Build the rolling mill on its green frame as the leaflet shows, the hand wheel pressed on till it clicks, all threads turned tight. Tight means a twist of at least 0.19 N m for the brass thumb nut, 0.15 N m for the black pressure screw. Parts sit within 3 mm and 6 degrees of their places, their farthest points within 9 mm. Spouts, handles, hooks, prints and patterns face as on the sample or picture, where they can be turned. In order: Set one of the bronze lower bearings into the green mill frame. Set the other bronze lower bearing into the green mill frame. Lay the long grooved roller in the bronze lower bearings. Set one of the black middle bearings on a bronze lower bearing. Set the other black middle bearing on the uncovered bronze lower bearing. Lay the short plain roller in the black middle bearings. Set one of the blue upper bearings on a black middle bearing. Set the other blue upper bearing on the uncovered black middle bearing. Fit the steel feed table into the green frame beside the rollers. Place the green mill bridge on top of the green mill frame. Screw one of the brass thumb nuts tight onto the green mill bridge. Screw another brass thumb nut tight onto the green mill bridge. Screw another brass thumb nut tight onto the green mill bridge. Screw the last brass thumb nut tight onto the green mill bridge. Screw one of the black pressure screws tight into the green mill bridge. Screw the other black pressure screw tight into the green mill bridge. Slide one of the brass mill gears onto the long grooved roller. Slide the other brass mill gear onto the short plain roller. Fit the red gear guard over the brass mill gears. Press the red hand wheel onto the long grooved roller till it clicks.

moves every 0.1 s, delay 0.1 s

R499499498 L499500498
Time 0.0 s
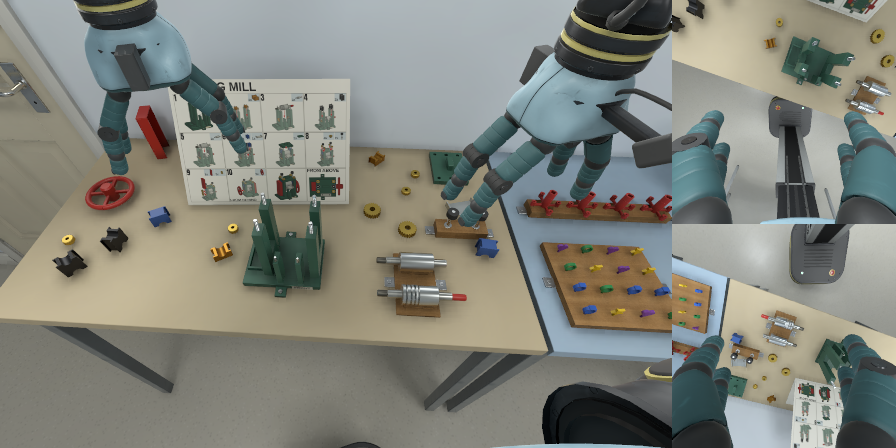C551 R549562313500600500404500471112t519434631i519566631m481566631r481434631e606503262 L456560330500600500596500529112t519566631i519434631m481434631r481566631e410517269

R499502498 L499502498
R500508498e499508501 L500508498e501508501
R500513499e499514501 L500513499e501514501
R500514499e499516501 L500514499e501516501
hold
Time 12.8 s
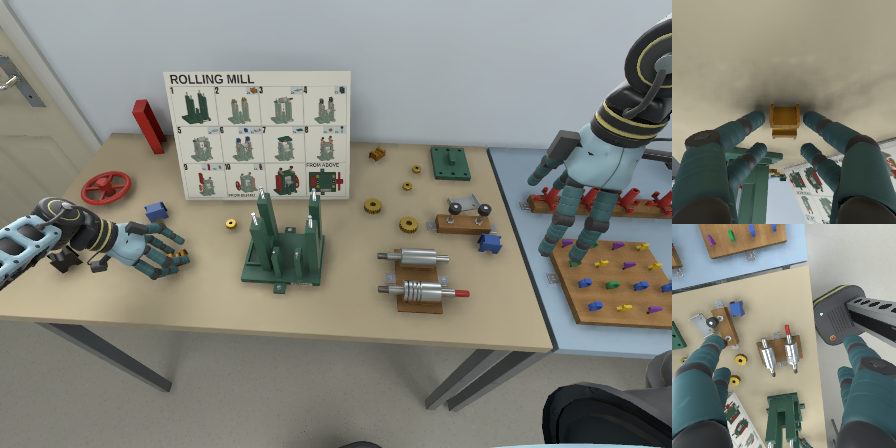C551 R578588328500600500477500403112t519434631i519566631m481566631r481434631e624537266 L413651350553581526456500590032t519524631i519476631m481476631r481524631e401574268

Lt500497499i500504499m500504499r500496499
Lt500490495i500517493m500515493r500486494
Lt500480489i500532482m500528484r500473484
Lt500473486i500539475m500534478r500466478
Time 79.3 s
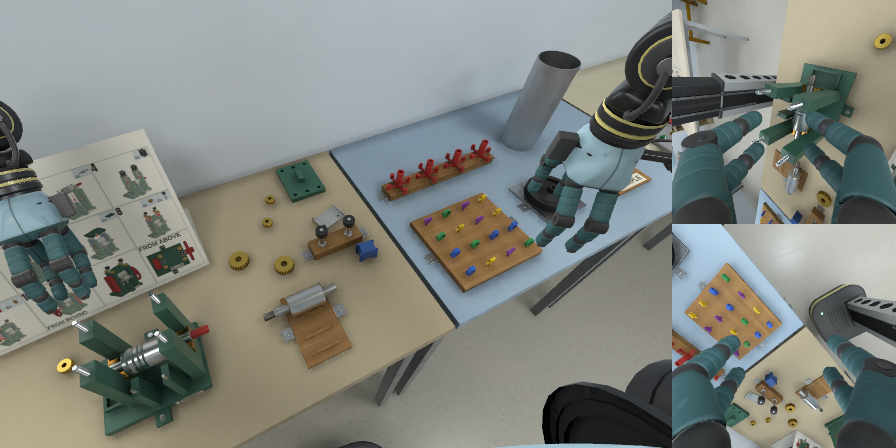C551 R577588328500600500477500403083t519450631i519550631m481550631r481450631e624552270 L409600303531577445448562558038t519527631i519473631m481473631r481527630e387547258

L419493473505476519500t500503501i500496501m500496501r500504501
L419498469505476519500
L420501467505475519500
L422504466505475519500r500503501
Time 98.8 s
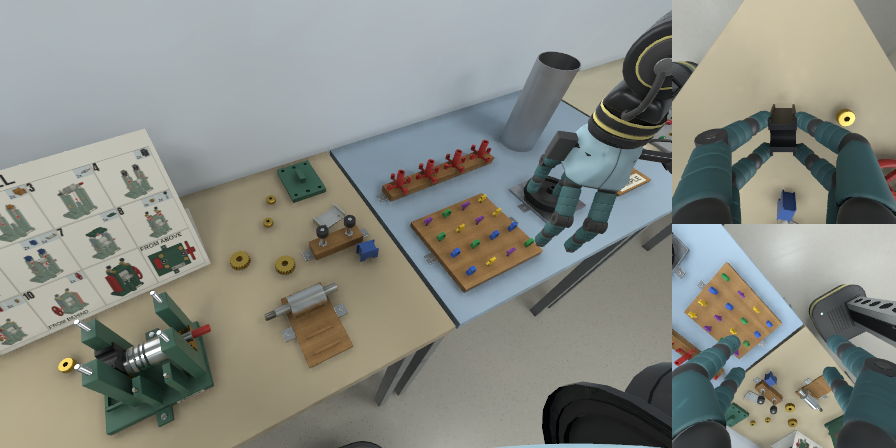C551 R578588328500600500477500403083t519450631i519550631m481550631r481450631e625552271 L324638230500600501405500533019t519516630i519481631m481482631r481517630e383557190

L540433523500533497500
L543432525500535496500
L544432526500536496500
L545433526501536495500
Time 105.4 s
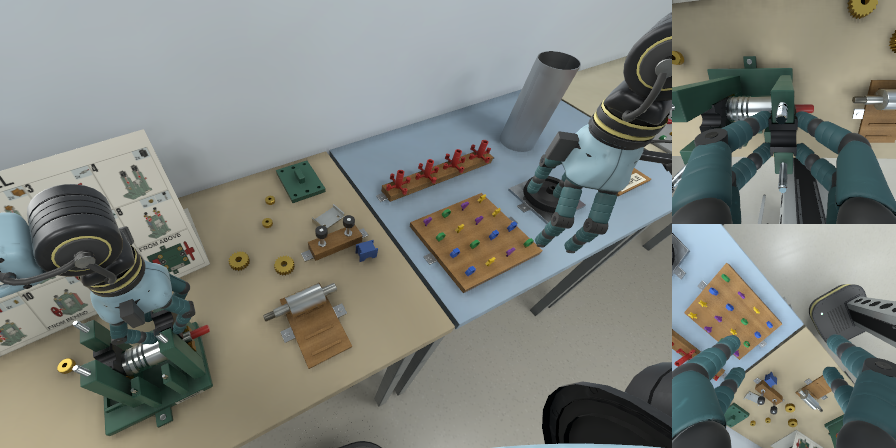C551 R577588328500600500477500403083t519450631i519550631m481550631r481450631e624552270 L437619299497600500590503543019t519517630i519481631m481482631r481517630e382552249

L499525498e502508503
L499517499
L500511499t500475488i500541471m500540472r500462476
L500506499t500491497i500516494m500516494r500485495
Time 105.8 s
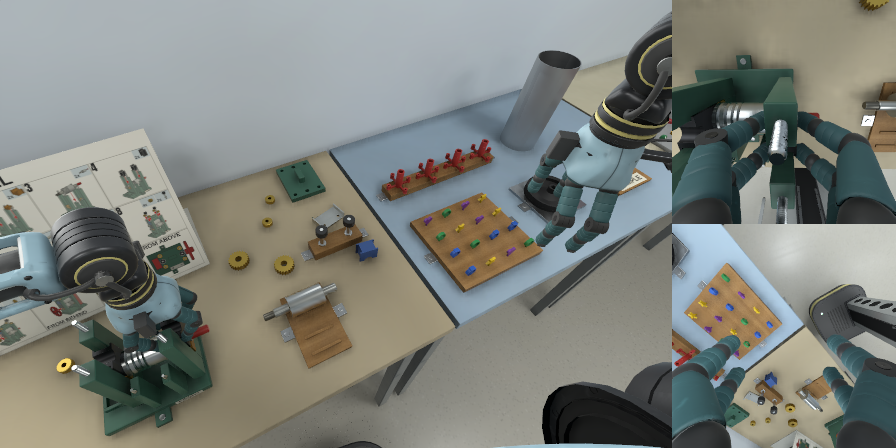C551 R577588328500600500477500403083t519450631i519550631m481550631r481450631e624552270 L437626299497600500590503543019t519517630i519481631m481482631r481518630e383554250

Lt500501500i500499500m500499500r500501500
Lt500503500i500497500m500497500r500503500
Lt500505500i500496500m500496500r500505500
Lt500508500i500493500m500493500r500508500
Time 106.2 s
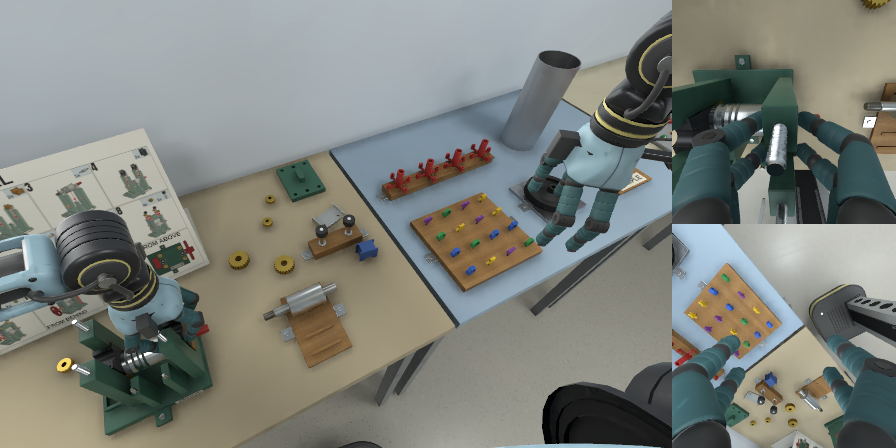C551 R577587328500600500477500403083t519450631i519550631m481550631r481450631e624552270 L437627299497600500590503543026t519520631i519478631m481479631r481520631e383555250

hold
Li500496500m500496500r500504501
L499499498i500499500
hold
hold
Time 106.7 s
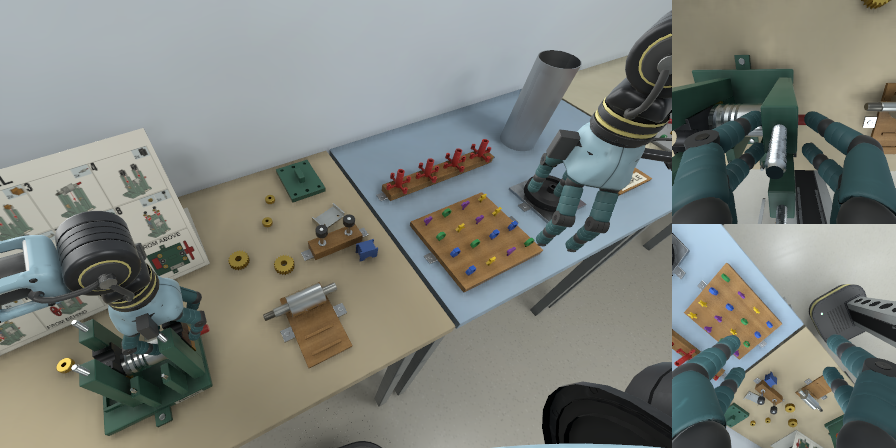C551 R577587328500600500477500403083t519450631i519550631m481549631r481450631e624552270 L437627299497600500590503543039t519527631i519473631m481473631r481527631e383555250

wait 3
L500488499
L500476499
L500460499
L500449499500499500500
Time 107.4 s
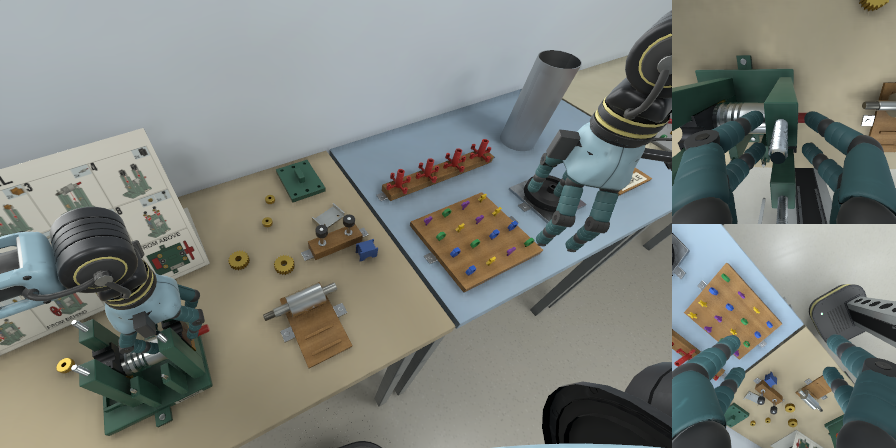C551 R577587328500600500477500403083t519450631i519550631m481550631r481450631e624552270 L437624299497600500590503543039t519527631i519473631m481473631r481527632e383554250

L504443501500497500500
L512442504500492500500t500506501i500494500m500494500r500506500
L531450514500480500500t500510501i500490500m500490500r500510500
L550461524500468499500e532480548
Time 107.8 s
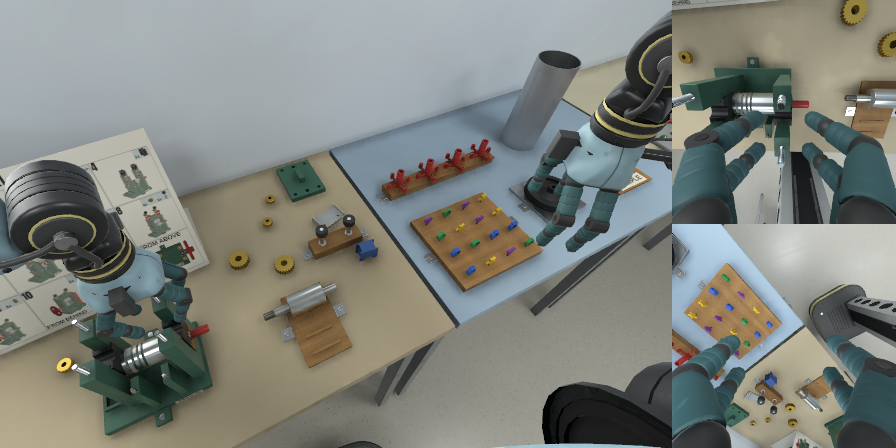C551 R577587328500600500477500403083t519450631i519550631m481550631r481450631e624552270 L439608300497600500589503546041t519528631i519472631m481472631r481528632e382548250

L565475532501458499500t500505500
L573487535501453499500
L573504534502450499500
L568521531502449499500
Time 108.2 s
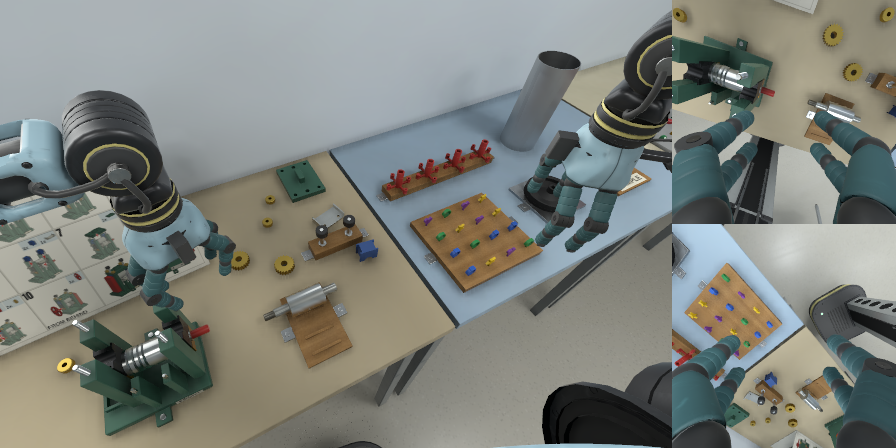C551 R577588328500600500477500403083t519450631i519550631m481550631r481450631e624552270 L456598309497600499564502577058t519537631i519463631m481463631r481536632e394543266

L556543525502449498500
L545560520502449498500
L536572517502450498500
L531576515502452499500
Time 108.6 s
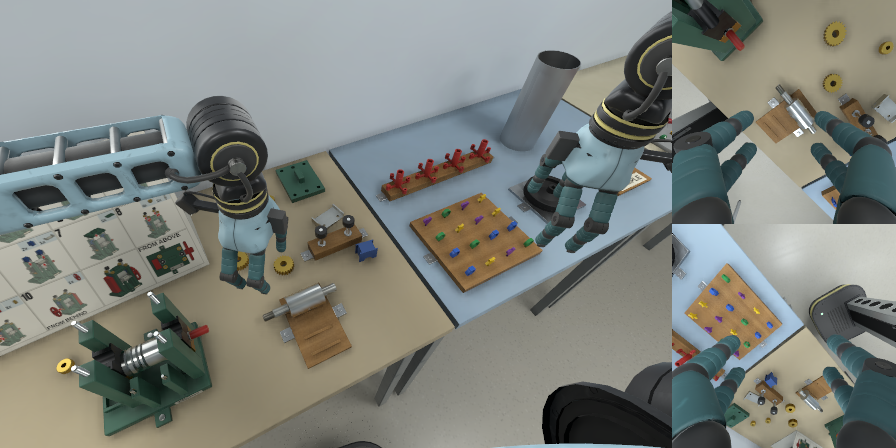C551 R577588328500600500477500403083t519450631i519550631m481550631r481450631e624552270 L475608318498600499514501599058t519537631i519463631m481463631r481537632e410547279

L527570512502457499500
L522559509502464499500
L514539505502476499500
hold
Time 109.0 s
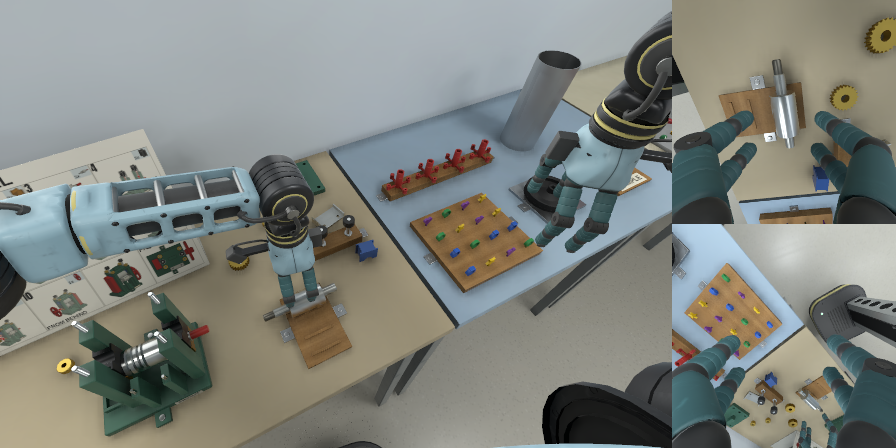C551 R577588328500600500477500403083t519450631i519550631m481550631r481450631e624552270 L484630323499600499466501594058t519537631i519463631m481463631r481537632e421558284

hold
hold
L499501499
hold
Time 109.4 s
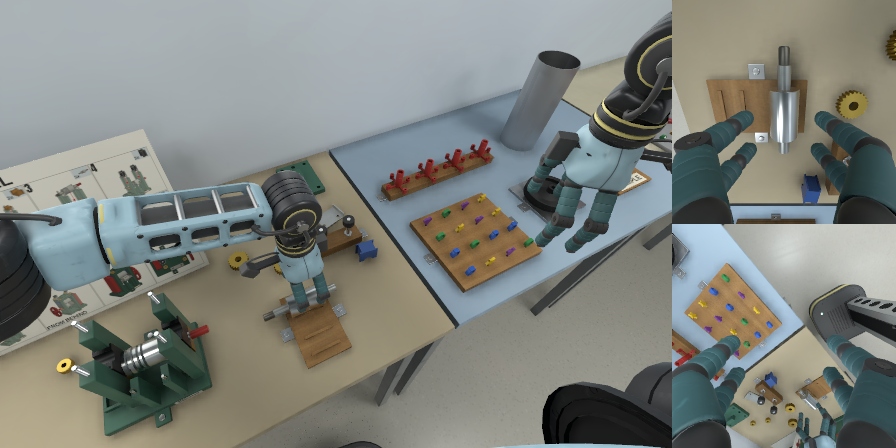C551 R577588328500600500477500403083t519450631i519550631m481550631r481450631e624552270 L486635324500600500455500589058t519537631i519463631m481463631r481537632e423561284

hold
hold
L499506499
L499514499500499500500
L499521499
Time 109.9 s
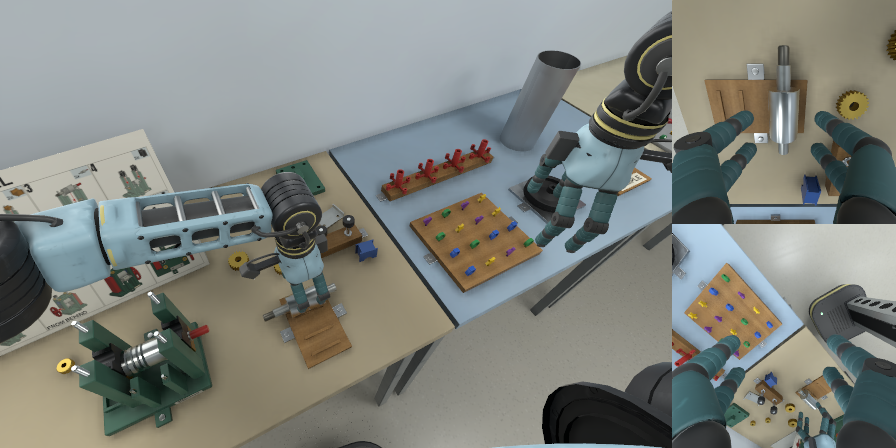C551 R577588328500600500477500403083t519450631i519550631m481550631r481450631e624552270 L486637324500600500455500589058t519537631i519463631m481463631r481537632e423561284

L499525498
L500525499
L500523498
L499520498
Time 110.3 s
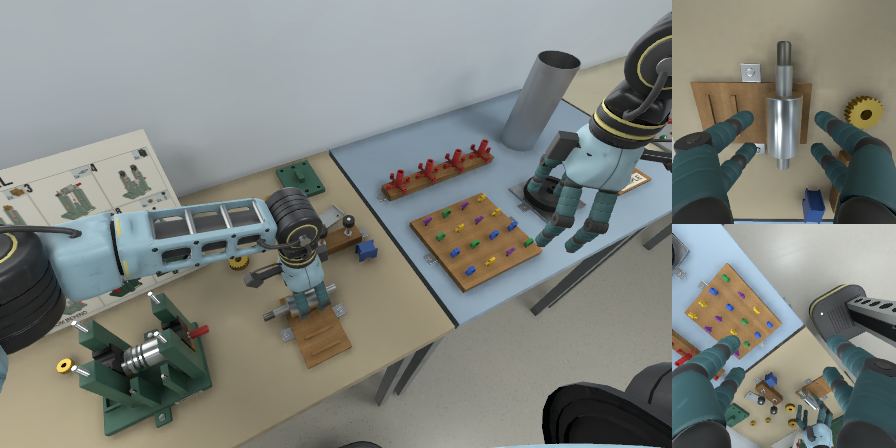C551 R577588328500600500477500403083t519450631i519550631m481550631r481450631e624552270 L486644324500600500455500589058t519537631i519463631m481463631r481537632e425565284

L499515499
L499510499
Lt500494500i500506500m500506500r500494500
Lt500488500i500512500m500512500r500488500
